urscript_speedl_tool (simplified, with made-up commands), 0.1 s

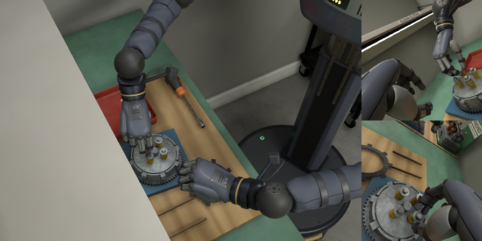R -96 1003 627, 0 100 1, 14 1 -99, 17, tips 15 31 124, 24 62 125, 6 63 125, -10 41 65, -21 39 60. L 13 935 486, -56 79 26, 71 62 -33, 13, tips 15 -27 124, 15 -66 125, 7 -43 74, -10 -40 66, -21 -39 60. Base. Camera 1117, 0 82 57, 100 0 0

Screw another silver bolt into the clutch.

right: speedl(in_tool([0.000, 0.000, 0.000, -0.02, -0.02, -1.98]), a=5)
right: rq_move(210)
right: set_thumb([0.000, 0.000, 0.000])
right: set_index([0.000, 0.000, 0.000])
right: set_middle([0.000, 0.000, 0.000])
right: set_ring([0.000, 0.000, 0.000])
right: set_little([0.000, 0.000, 0.000])
left: speedl(in_tool([0.000, 0.000, 0.000, 0.00, 0.00, 0.00]), a=5)
left: rq_move(221)
left: set_thumb([0.000, 0.000, 0.000])
left: set_index([0.000, 0.000, 0.000])
left: set_middle([0.000, 0.000, 0.000])
left: set_ring([0.000, 0.000, 0.000])
left: set_little([0.000, 0.000, 0.000])
set_base([0.000, 0.000, 0.00])
